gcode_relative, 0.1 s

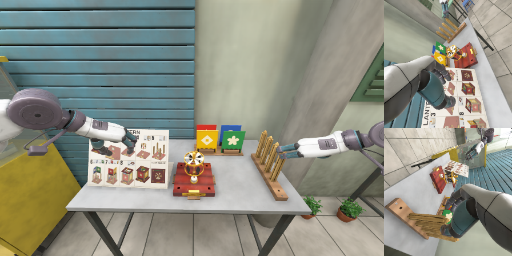R 668 -422 232, 68 -1 -74, 2 100 1, 52, tips 21 22 153, 34 94 154, 9 94 155. L 641 287 271, 37 14 -92, -36 93 0, 50, tips 21 -23 153, 34 -93 155, 9 -94 155. Base. Head 0 29. Camera 241 0 589, 88 0 -48, 0 -100 0

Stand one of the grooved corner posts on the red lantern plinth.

T1 G91 G1 X0.2 Y-0.4 Z-0.9 A0.0 B0.0 C0.0 S51.9
T2 G91 G1 X0.0 Y0.0 Z0.0 A0.0 B0.0 C0.0 S50.6
